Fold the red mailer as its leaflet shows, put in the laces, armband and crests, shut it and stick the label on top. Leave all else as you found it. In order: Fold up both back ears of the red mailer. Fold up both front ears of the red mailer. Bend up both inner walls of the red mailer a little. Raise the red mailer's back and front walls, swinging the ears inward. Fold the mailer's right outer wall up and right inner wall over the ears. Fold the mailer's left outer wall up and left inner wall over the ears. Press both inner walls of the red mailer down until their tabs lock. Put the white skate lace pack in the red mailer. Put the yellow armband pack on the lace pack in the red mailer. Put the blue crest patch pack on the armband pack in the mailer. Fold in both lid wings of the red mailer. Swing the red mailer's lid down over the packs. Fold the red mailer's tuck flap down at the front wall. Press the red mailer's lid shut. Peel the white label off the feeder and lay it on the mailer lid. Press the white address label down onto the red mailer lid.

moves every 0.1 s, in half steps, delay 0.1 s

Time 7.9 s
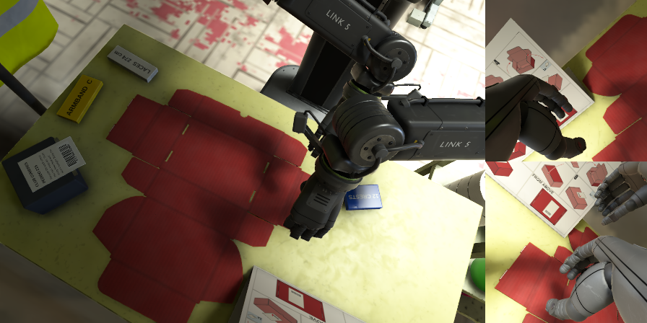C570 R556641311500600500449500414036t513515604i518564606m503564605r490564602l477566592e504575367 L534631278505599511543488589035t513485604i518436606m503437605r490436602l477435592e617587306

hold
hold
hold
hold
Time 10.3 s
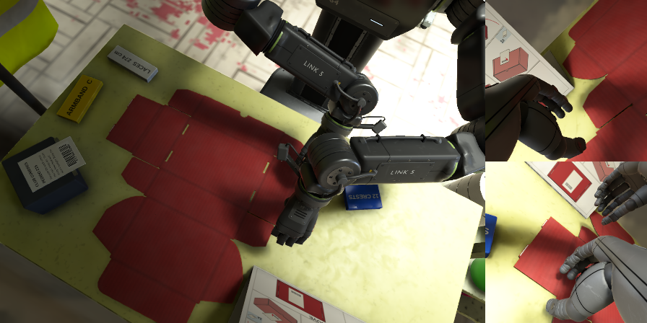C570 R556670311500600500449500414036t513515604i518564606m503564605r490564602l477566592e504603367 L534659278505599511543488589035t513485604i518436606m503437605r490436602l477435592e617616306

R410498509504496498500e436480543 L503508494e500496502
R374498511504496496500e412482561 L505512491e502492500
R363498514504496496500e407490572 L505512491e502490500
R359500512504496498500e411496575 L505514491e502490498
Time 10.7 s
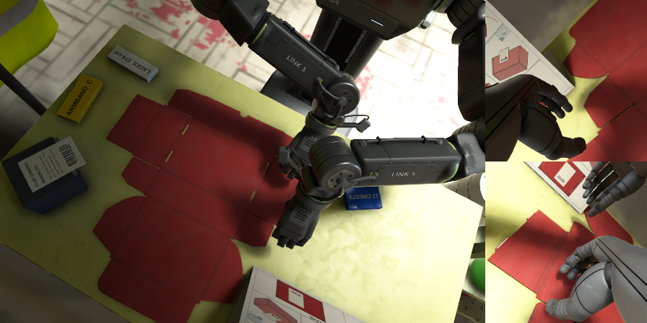C570 R545670311501600501451502413036t513515604i518564606m503564605r490564602l477566592e496601372 L535660277505599511543488589035t513485604i518436606m503437605r490436602l477435592e618616306

R359498512504496498500e419498577 L505514489e502492498
R358498510e429500575 L505514489e498492498
R360500510504498498500e437502575 L505516491e498494500
R360500510e447506570 L505516493
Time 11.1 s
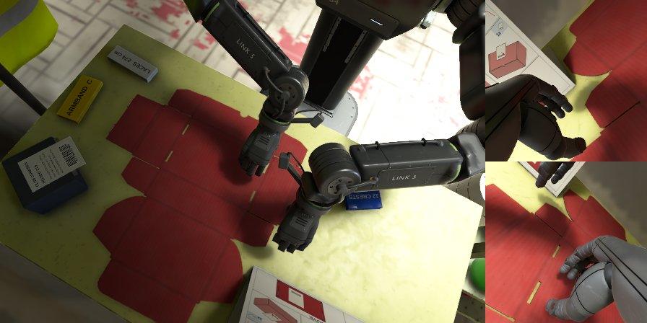C570 R522670313503600504453505412036t513515604i518564606m503564605r490564602l477566592e482600385 L535663275505599511543488589035t513485604i518436606m503437605r490436602l477435592e618614306

R360500510504498500500e453504569 L505516493
R360498510502498500500e460508562 L504516496
R360498510502496500500e467506556 L504516496
R360496510502498500500 L502516498
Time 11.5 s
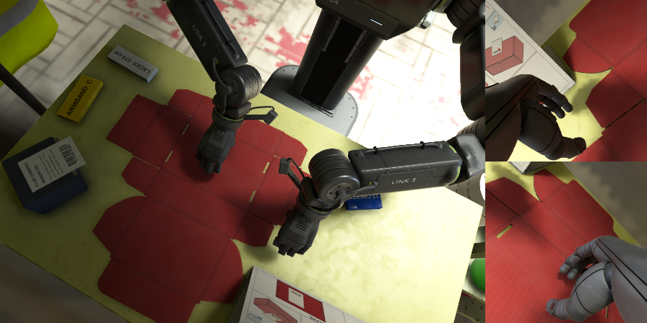C570 R499670314504600506454507412036t513515604i518564606m503564605r490564602l477566592e474600396 L536666273505599511543488589035t513485604i518436606m503437605r490436602l477435592e618614306

R360496510502498500500 L502516500
R360496510504498500500 L502514500
R360496510 L502512500
R360496508504498500500 L502510500
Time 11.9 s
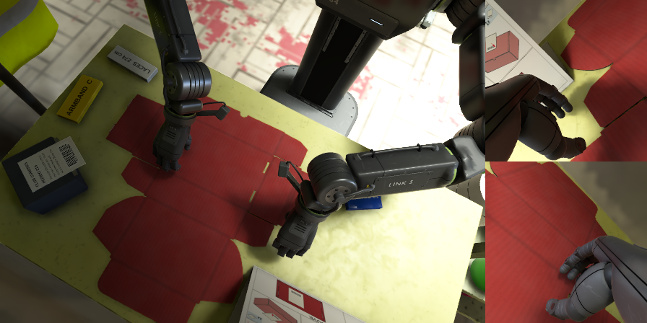C570 R476670315505600508455509411036t513515604i518564606m503564605r490564602l477566592e470602404 L536669273505599511543488589035t513485604i518436606m503437605r490436602l477435592e618615306

R364496508502498500500e498518502 L502510502
R376502508502498500500 L502508502
R396508508502498500500 L502506502
R432508505502498502500 L502504500
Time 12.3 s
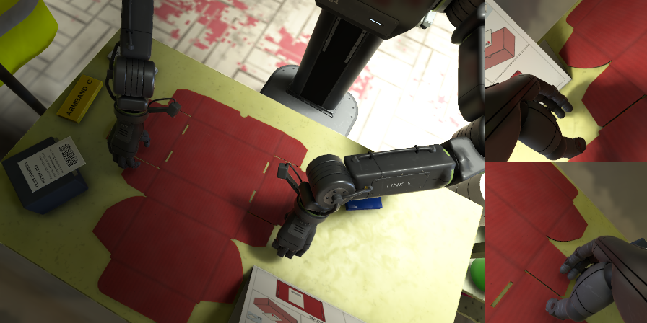C570 R453670316506599510456511411036t513515604i518564606m503564605r490564602l477566592e469605406 L536670273505599511543488589035t513485604i518436606m503437605r490436602l477435592e618616306

R466506503
hold
hold
hold
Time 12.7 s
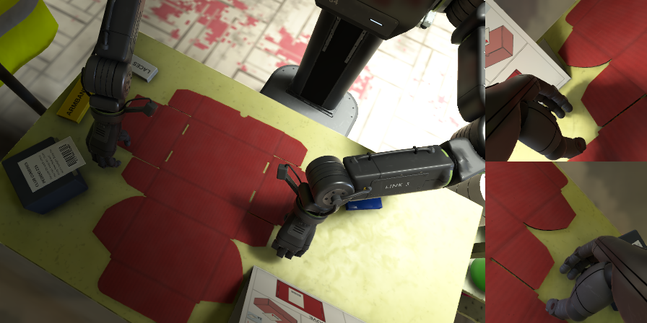C570 R444671317505599511457512410036t513515604i518564606m503564605r490564602l477566592e469608404 L536671272505599511543488589035t513485604i518436606m503437605r490436602l477435592e618617306

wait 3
R504498500 L504498502
hold
R504498500
hold
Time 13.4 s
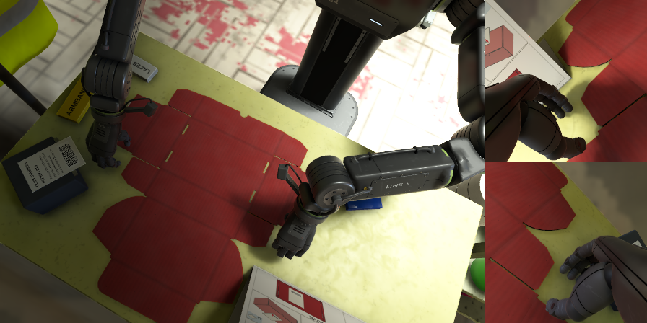C570 R444671316505599511457512410036t513515604i518564606m503564605r490564602l477566592e469608404 L536671273505599511543488589035t513485604i518436606m503437605r490436602l477435592e618617306

hold
hold
R502518504 L498520504
R501538506 L495540509
R500544504 L493546509
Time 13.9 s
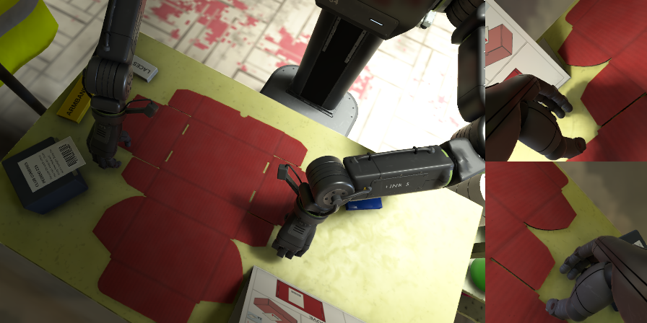C570 R444673316505599511457512410036t513515604i518564606m503564605r490564602l477566592e469608404 L536673273505599511543488589035t513485604i518436606m503437605r490436602l477435592e618617306

R502538504 L495538507
L498522504
hold
hold
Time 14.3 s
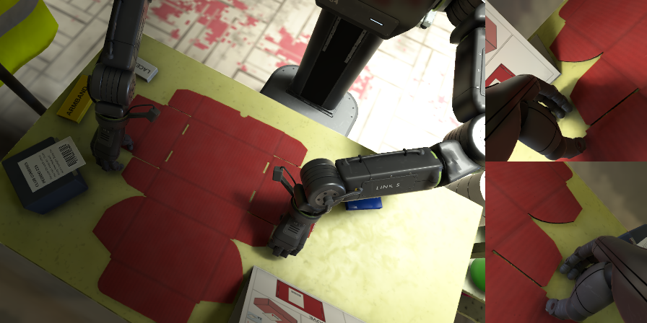C570 R444677317505599510457511410036t513515604i517564605m503564605r490564602l477566592e469611403 L535677273505599510543489590035t513485604i517436605m503437605r490436602l477435592e617620306

R502510500 Li500501500
Ri501499500
hold
Li501501500
R504506502 L500506504
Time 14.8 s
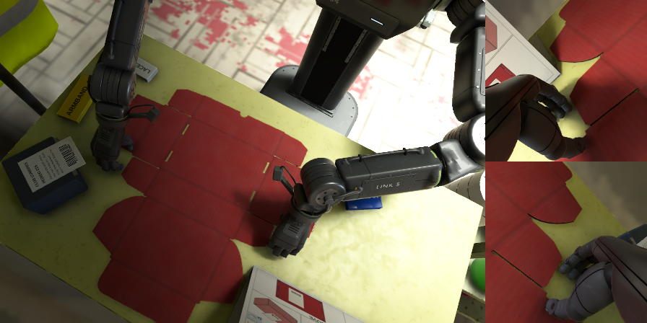C570 R444677316505599510457511410035t513515604i517563605m503564605r490564602l477566592e469611403 L535678273505599510543489590035t513485604i517437605m503437605r490436602l477435592e617620307

R508502501 L497502506
R514500499 L491500509
R520500496 L485500512
R520498496 L485498512
R516494496 L489494509502500500500
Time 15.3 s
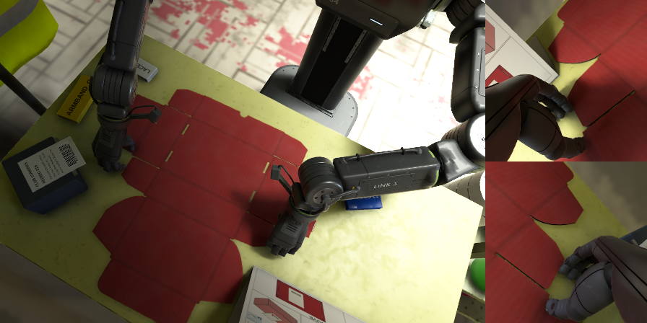C570 R445677316505599510457511411035t513515604i517562605m503563605r490564602l477566592e469611403 L534678274505599510543489590034t513485604i517438605m503437605r490436602l477435592e616620307

R514488497i502501500 L493488509i502499501
R514480497 L493480507i502499501
R514470497 L493470509
R516460494i503501501e504476496 L491460509i504499500e490476499
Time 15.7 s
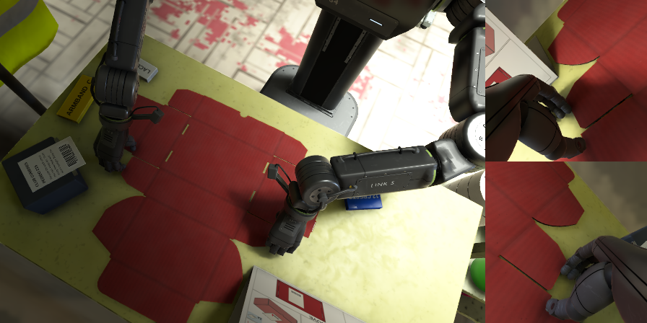C570 R446676316505599511456512411035t513515604i516563605m503563605r490564602l477566592e469610403 L533676274506599511542488590035t513485604i515437605m503437605r490436602l477435592e615620307

R519454494 L487454511
R525448491 L481446512i505500500
R516460494i505501500 L489460509
R496486502i504500500 L508488499
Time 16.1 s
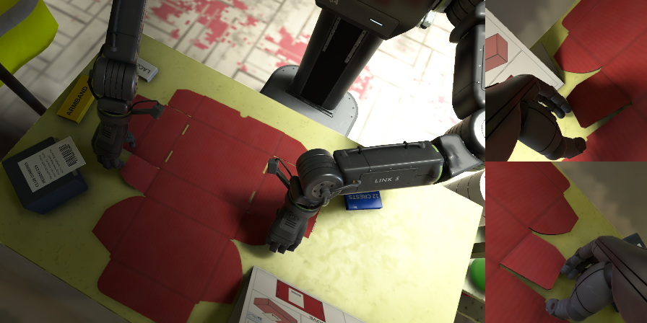C570 R448669315504599511456512411036t513515604i516563606m503563605r490564602l477566592e469606404 L532670275506599511542488590035t513485604i516436605m503437605r490436602l477435592e614616307

R481520512i504500500 L523520492i504500500
R473544515 L531544487
R477544514i499500500 L527544489i500501500
R487528509i498500500 L518530494i497500500
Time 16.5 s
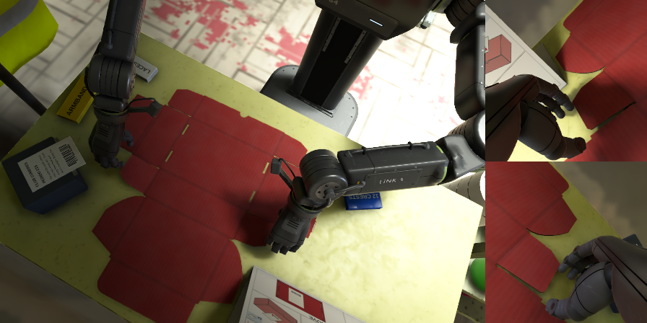C570 R446670316505599511457512411035t513515604i520563606m503563605r490564602l477566592e469607404 L534670274505599511543488590035t513485604i521437605m503437605r490436602l477435592e616616306

R495512507
Ri499500500
hold
L502498502
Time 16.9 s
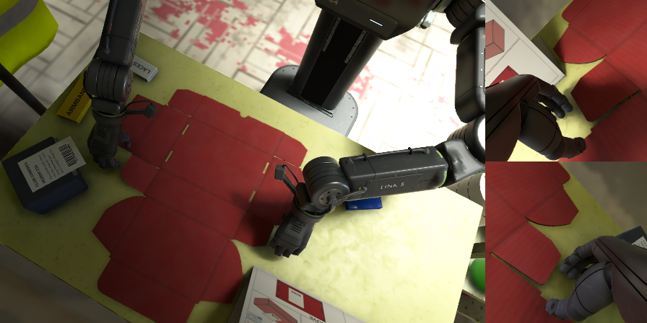C570 R444674317505599511457512410036t513515604i518563606m503563605r490564602l477566592e469609404 L536674273505599511543488590035t513485604i518437605m503437605r490436602l477435592e618618306

R504502502 L502500502
R506512499 L498510502
R510520497 L492520503
R514518495 L486520505
R516510494 L485512508
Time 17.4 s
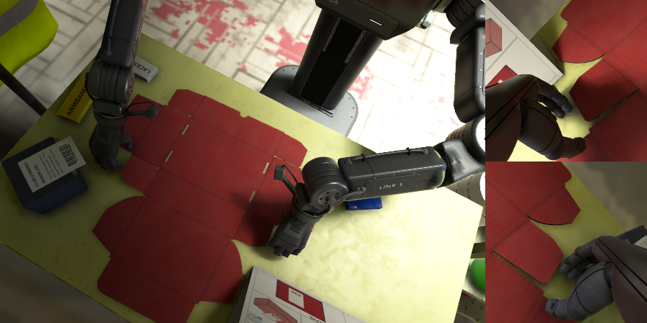C570 R444676317505599511457512410036t513515604i518563606m503563605r490564602l477566592e469610404 L535676274505599511543488589035t513485604i518437605m503437605r490436602l477435592e617619306

R516496496 L489496507
R514484497 L493484507
R512472497 L493472507
R514464495 L491466509
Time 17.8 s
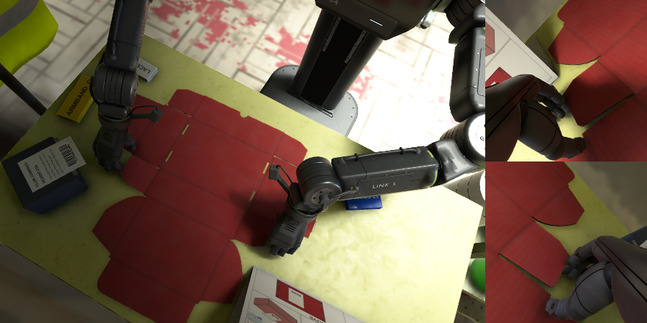C570 R446677316505599511457512411036t513515604i516564605m503563605r490564602l477566592e469610403 L533676274505599511542488590035t513485604i516437605m503437605r490436602l477435592e615620307

R519460492 L487460511i502500500
R525458491i502500500e505476491 L481458514e482476504
R533458487 L472458517e468476505
R541460484 L464462520e461470508
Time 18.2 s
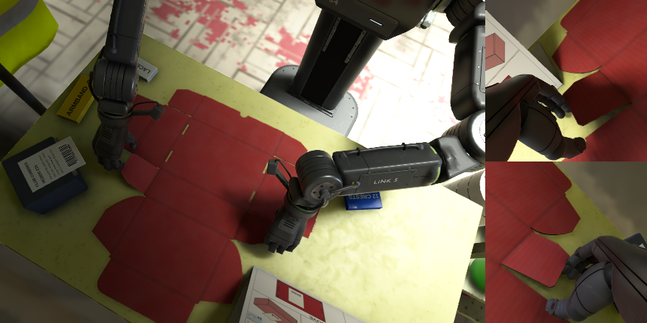C570 R448671315505599511457512411035t513515604i517563605m503563605r490564602l477566592e469607403 L531671275505599511542488590035t513485604i517437605m503437605r490436602l477435592e614617307

R548464479500494498500i502500500 L454464525500506502500i502500500e457468510
R554470474500490496500 L448470527502510504500i502500500e455472511
R559480472499484494500 L445480530502516504500
R559492472499480492500 L443490530505520506500
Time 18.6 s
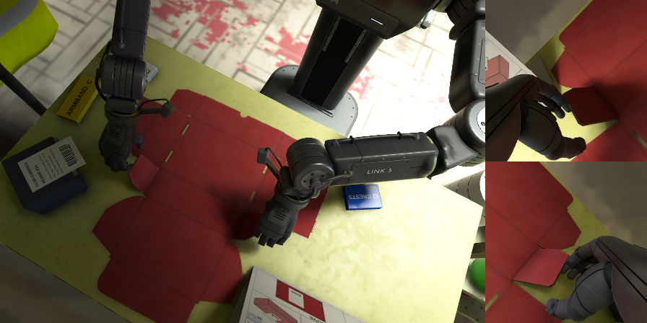C570 R454664312505599510458511410035t513515604i518563605m503563605r490564602l477566592e470603402 L525664278505599511544488589035t513485604i518437605m503437605r490436602l477435592e608612308

R561500472497478492500 L441498528505522508500
R561506472497476492500 L443506528505524508500
R558518474497478492500 L446520528505522508500
R552530475497480492500 L450532525505520508500i499500500
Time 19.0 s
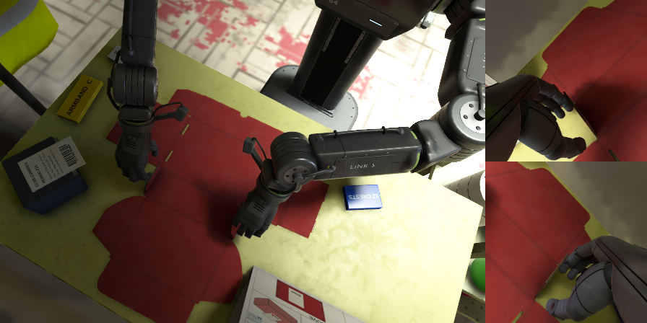C570 R464664307508599510470512405035t513515604i519563605m503563605r490564602l477566592e472605399 L515664283503599513555487583035t513485604i519437605m503437605r490436602l477435592e602612310

R544544479499484494500i499500500e515528472 L460544522503514506500
R537550484e515524472 L468550517
R529546489i499501500 L477548514500504502500
R521540494 L485540510
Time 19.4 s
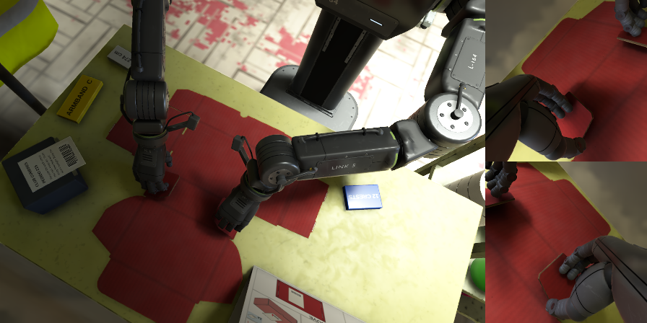C570 R471670303511599511479513403035t513515604i518563605m503563605r490564602l477566592e474608395 L507670286501599515562487577035t513485604i518437605m503437605r490436602l477435592e596617313

R514526497 L493526507i500499501
R506510499 L496508504
R500486502 L504486502
R493464507 L512464497
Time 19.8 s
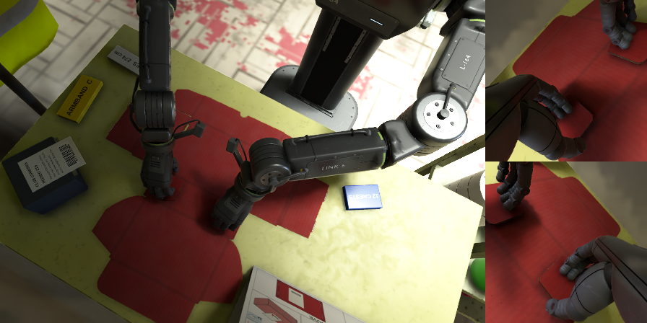C570 R474675302511599510480512403035t513515604i517562605m503563605r490564602l477566592e475610393 L505675287501599515563488577034t513485604i517438605m503437605r490436602l477435592e593619315

R475440515500506502500 L529440489500496498500
R458424524500512504500 L547424483498490496500i500499500e536454478
R443420534501520508500 L566422475495482494500
R436428543503524508500e486460536 L576430474495476492500i500500499
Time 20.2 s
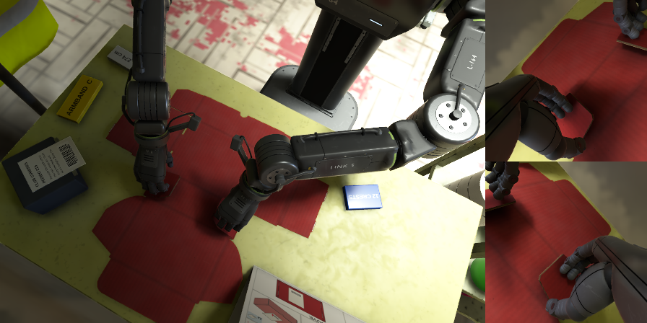C570 R470668304510599510477512403036t513515604i518563605m503563605r490564602l477566592e473607396 L508668286501599514561488578035t513485604i518437606m503437605r490436602l477435592e597615312

R449452568501522508500e476460557 L588456497495478494500
R469480592499516506500 L595482529496484496500e584466473
R491504613 L596508559496490498500e590470477
R508518622496506502500 L594522579498494500500e581466484
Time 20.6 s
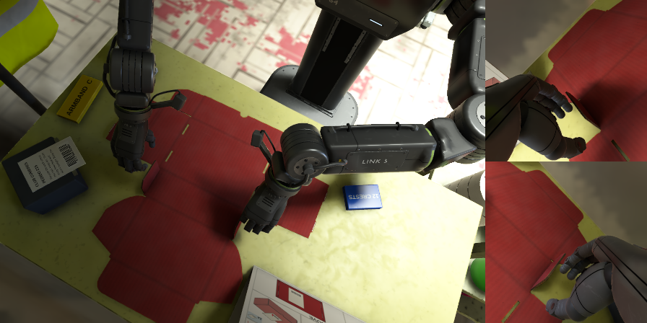C570 R461659313507599509465511407036t513515604i518564605m503563605r490564602l477566592e469600406 L521659284502599512551489585035t513485604i518437605m503437605r490436602l477435592e608608308

R517526625498504502500 L589532587498494500500e571472489
R519532625498506502500 L588534592e560470494
R520532623498504502500 L588534594498496498500e552468497
R522532622498504502500 L588532594498496498500e536460502
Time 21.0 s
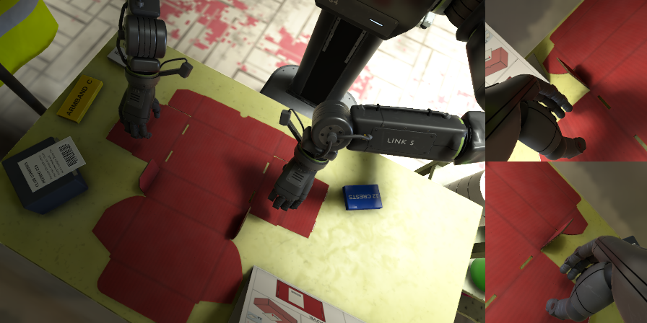C570 R462662333505600507462509408036t513515604i518564605m503563605r490564602l477566592e464600425 L535663297501600509548491587035t513485604i518437605m503437605r490436602l477435592e621603306

R523530624498504502500 L588530594498494498500e527452505
R523528624498504502500 L588528594498494498500e515452509
R524532622500506504500 L588528592496494498500e505452510
R525530612500506504500 L581526586496494496500e489458511
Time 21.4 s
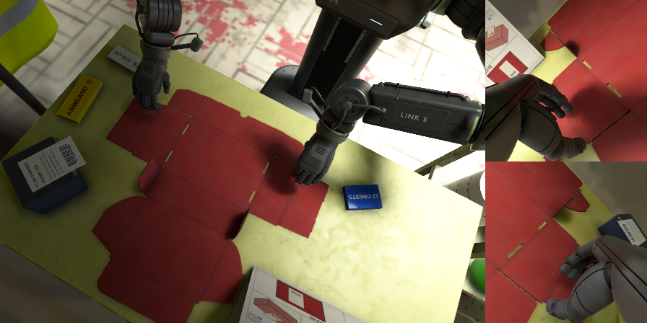C570 R465668353504600505459506409036t513515604i518564605m503563605r490564602l477566592e463605445 L549668313501600507546493589035t513485604i518437605m503437605r490436602l477435592e627596306

R520522578 L560518560496494498500e485470510
R512512543 L533510533
L515504513
hold
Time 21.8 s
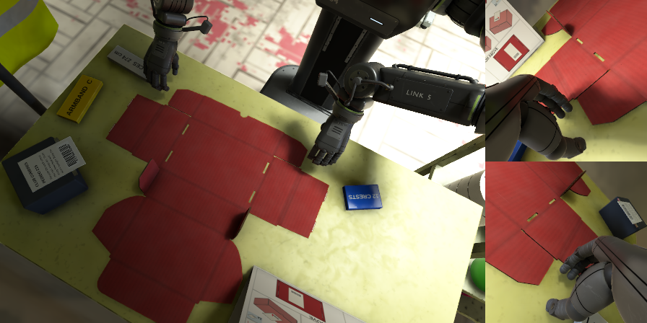C570 R468671367502600504457505410036t513515604i518564605m503563605r490564602l477566592e466609459 L559672323501600504543496590035t513485604i518437605m503437605r490436602l477435592e626591308

R502500500500500500500
hold
R502498502
R504508502 L500510502
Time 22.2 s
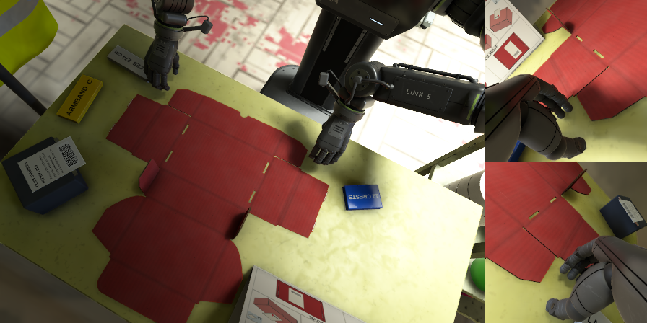C570 R468672368502600505457505410036t513515604i518564605m503563605r490564602l477566592e467610460 L560672324502600505543495590035t513485604i518437605m503437605r490436602l477435592e626590308

R506524501 L500526502
R510534499 L498536504
R512532497 L495532507
R516522494 L489522509
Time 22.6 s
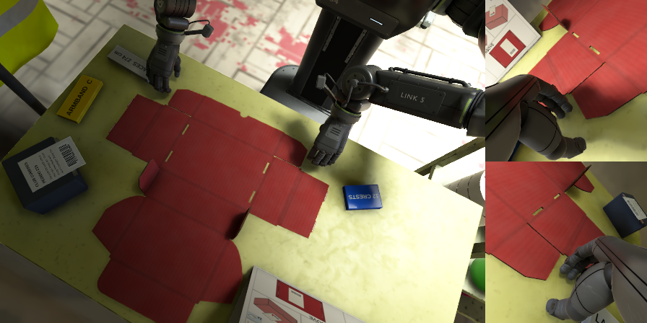C570 R468676368502600505457505410036t513515604i518564605m503563605r490564602l477566592e466610459 L559676324502600505543495590035t513485604i518437605m503437605r490436602l477435592e624593307

R519510494 L485512510
R518500494 L487502509
R516494494i501500500 L491496507
R512488495i501499500 L492488505500502500500i501500501e490486505
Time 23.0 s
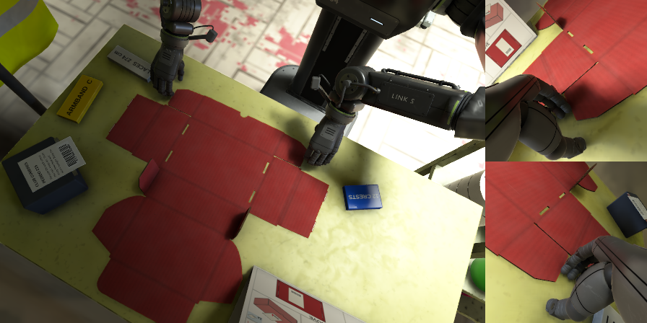C570 R470678367502600505456505410036t513515604i515564605m503563605r490564602l477566592e466610457 L557678325502600504542495591035t513485604i516437605m503437605r490436602l477435592e621595307

R512480497 L494480505i503500501e493474507
R512470497i503499500 L492470505e489458513
R514462497 L493462507i505501500e491452515
R518454494i504499500 L489454509e495454515
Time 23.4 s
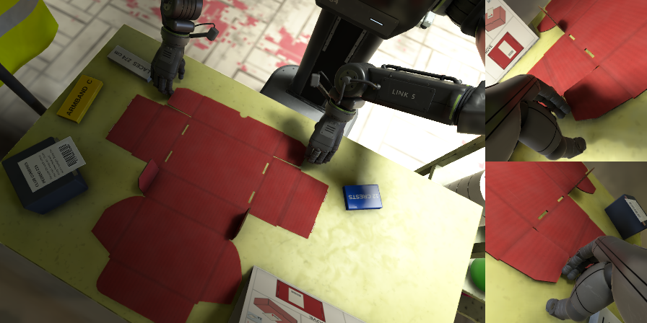C570 R471675367502600505456505411036t513515604i514564605m503564605r490564602l477566592e466610457 L557675325503600504542495591035t513485604i514436606m503437605r490436602l477435592e619592308

R521448492i505498500 L483448512e495458515
R514460495i505498501 L491460507i505502500
R494488505i505498501 L508488497i505502500
R479520512i504498500 L525520489
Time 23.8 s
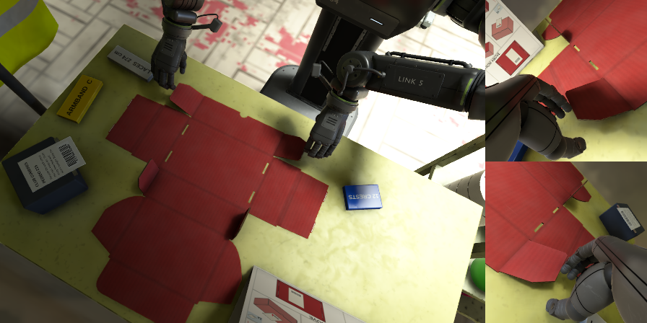C570 R473668366502600504456505410036t513515604i517564605m503563605r490564602l477566592e466608457 L555668326502600504542496591036t513485604i517436605m503437605r490436602l477435592e619585310

R473542515i503498500 L531544487
R479544514i501500500 L527544489i500501500
R489530509i498501500 L518530494i498500500
L510514499i497499500
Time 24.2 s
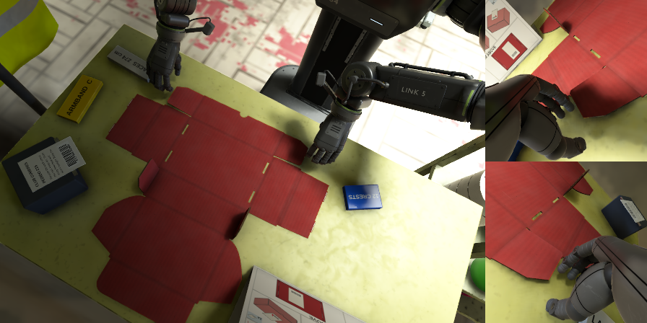C570 R469674368502600505457505410035t513515604i520562606m503563605r490564602l477566592e466610459 L559674324502600504543495590035t513485604i520438605m503437605r490436602l477435592e622588309

hold
hold
hold
R504510498 L498512500
R506520497 L492522503e482512498
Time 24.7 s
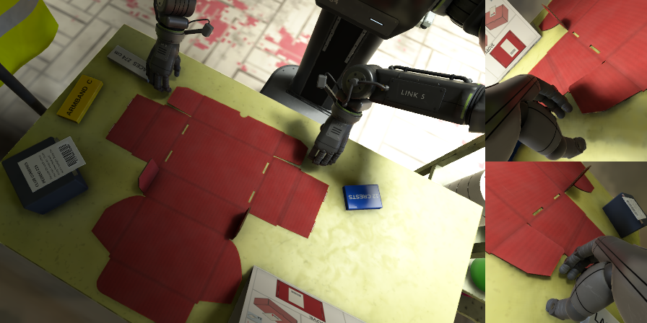C570 R468675368502600505457505410035t513515604i518563605m503563605r490564602l477566592e466610460 L560675324502600504543495590035t513485604i517437605m503437605r490436602l477435592e623590308

R512520495 L488520505e474512501
R516512494 L485510510
R516496494 L489496507
R512484497 L493484507
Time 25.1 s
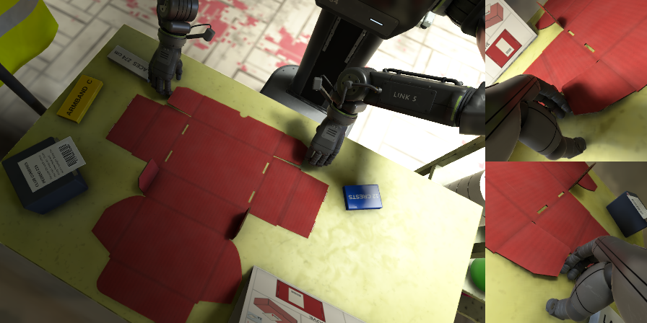C570 R469678367502600505457505410035t513515604i518563605m503563605r490564602l477566592e466611458 L558678325502600504543495590035t513485604i517437605m503437605r490436602l477435592e619591308

R512472497 L492474505
R514464495 L491466507
R517460492 L487460509i502500500
R523458490 L481458512e487468513
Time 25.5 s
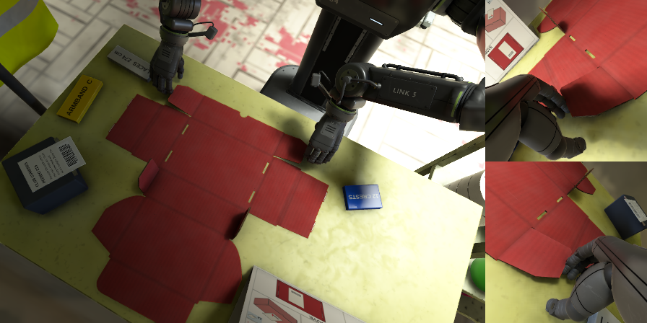C570 R471674367502600504456505410035t513515604i517563605m503563605r490564602l477566592e466610458 L557674325502600504543495590035t513485604i516437605m503437605r490436602l477435592e619589309

R533458487i501501500 L471458515i502500500e474456521
R540460482 L464462520i502500500e460452526
R548466479500494498500i501501500 L456464525502506502500e460458526
R554470474500490496500i502501500 L450470527502510502500e462470522
